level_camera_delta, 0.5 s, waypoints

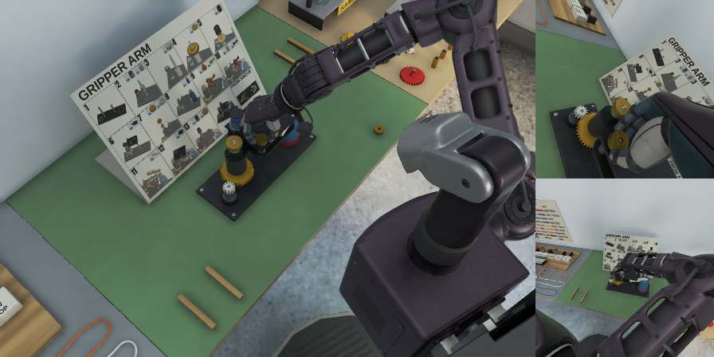R -14 846 626, 1 100 0, -99 1 14, 19, tips 10 23 104, 20 54 106, 6 54 105, -8 34 51, -17 33 46. Base. Camera 1022, 0 85 53, 100 0 0

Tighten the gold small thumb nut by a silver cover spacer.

R499499500500604500485t505515496i499492498m500494498r500501496l500501497 B500500500
